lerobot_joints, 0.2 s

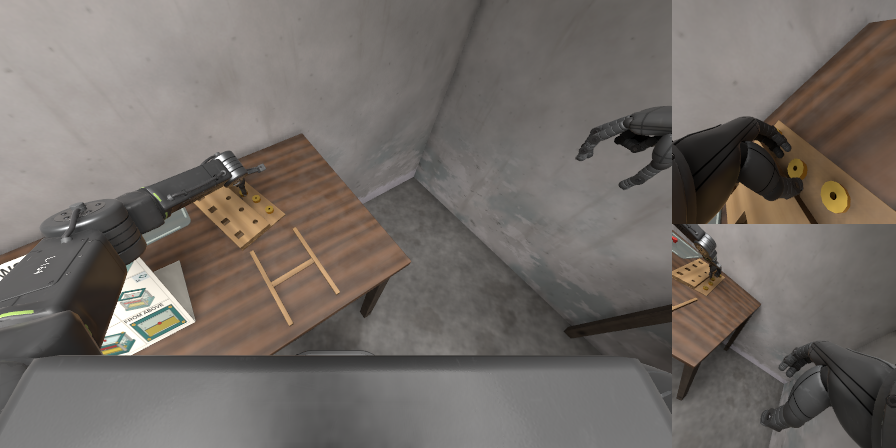R joints 116 101 -93 118 100 -75 -7, 393 -411 389, 0 0 -100, 91 42 0, 53, tips 12 7 105, 20 72 105, 5 72 105, -8 34 55, -18 33 51. L joints 59 34 -82 60 32 -55 80, 643 304 41, 0 0 -100, -84 -55 0, 34, tips 12 -16 105, 20 -63 105, 5 -63 105, -8 -34 55, -18 -32 50. Torso joints 792. Base. Head 0 58. Camera 122 -1 667, 52 0 -85, 0 -100 0
{"right_j1.pos": 115.6, "right_j2.pos": 101.4, "right_j3.pos": -93.4, "right_j4.pos": 117.8, "right_j5.pos": 100.5, "right_j6.pos": -74.6, "right_j7.pos": -7.3, "right_grip.pos": 66, "right_thumb_x.pos": 12.3, "right_thumb_y.pos": 6.6, "right_thumb_z.pos": 104.9, "right_index_x.pos": 20.3, "right_index_y.pos": 72.3, "right_index_z.pos": 105.5, "right_middle_x.pos": 5.0, "right_middle_y.pos": 72.1, "right_middle_z.pos": 105.4, "right_ring_x.pos": -8.0, "right_ring_y.pos": 33.6, "right_ring_z.pos": 55.4, "right_little_x.pos": -18.0, "right_little_y.pos": 32.7, "right_little_z.pos": 50.5, "left_j1.pos": 58.5, "left_j2.pos": 34.3, "left_j3.pos": -82.4, "left_j4.pos": 59.8, "left_j5.pos": 32.4, "left_j6.pos": -54.9, "left_j7.pos": 80.2, "left_grip.pos": 43, "left_thumb_x.pos": 12.4, "left_thumb_y.pos": -15.9, "left_thumb_z.pos": 104.6, "left_index_x.pos": 20.0, "left_index_y.pos": -62.9, "left_index_z.pos": 105.3, "left_middle_x.pos": 5.3, "left_middle_y.pos": -62.9, "left_middle_z.pos": 104.9, "left_ring_x.pos": -8.2, "left_ring_y.pos": -34.2, "left_ring_z.pos": 55.1, "left_little_x.pos": -18.3, "left_little_y.pos": -32.5, "left_little_z.pos": 50.0, "t1.pos": 792.3, "forward.pos": 0.0, "left.pos": 0.0, "turn_left.pos": 0.0, "pan.pos": 0.0, "tilt.pos": 58.3}

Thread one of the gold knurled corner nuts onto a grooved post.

{"right_j1.pos": 115.6, "right_j2.pos": 101.4, "right_j3.pos": -93.4, "right_j4.pos": 117.8, "right_j5.pos": 100.5, "right_j6.pos": -74.6, "right_j7.pos": -7.3, "right_grip.pos": 66, "right_thumb_x.pos": 12.1, "right_thumb_y.pos": 6.7, "right_thumb_z.pos": 104.9, "right_index_x.pos": 20.3, "right_index_y.pos": 72.4, "right_index_z.pos": 105.5, "right_middle_x.pos": 5.0, "right_middle_y.pos": 71.6, "right_middle_z.pos": 105.4, "right_ring_x.pos": -8.1, "right_ring_y.pos": 33.9, "right_ring_z.pos": 54.7, "right_little_x.pos": -17.5, "right_little_y.pos": 32.7, "right_little_z.pos": 50.3, "left_j1.pos": 57.1, "left_j2.pos": 32.2, "left_j3.pos": -82.4, "left_j4.pos": 55.6, "left_j5.pos": 31.6, "left_j6.pos": -52.1, "left_j7.pos": 80.3, "left_grip.pos": 43, "left_thumb_x.pos": 12.4, "left_thumb_y.pos": -16.5, "left_thumb_z.pos": 104.6, "left_index_x.pos": 20.0, "left_index_y.pos": -63.4, "left_index_z.pos": 105.3, "left_middle_x.pos": 5.3, "left_middle_y.pos": -62.9, "left_middle_z.pos": 104.9, "left_ring_x.pos": -8.2, "left_ring_y.pos": -34.3, "left_ring_z.pos": 54.6, "left_little_x.pos": -17.7, "left_little_y.pos": -32.7, "left_little_z.pos": 49.2, "t1.pos": 792.3, "forward.pos": 0.1, "left.pos": 0.2, "turn_left.pos": 0.0, "pan.pos": 0.0, "tilt.pos": 58.3}
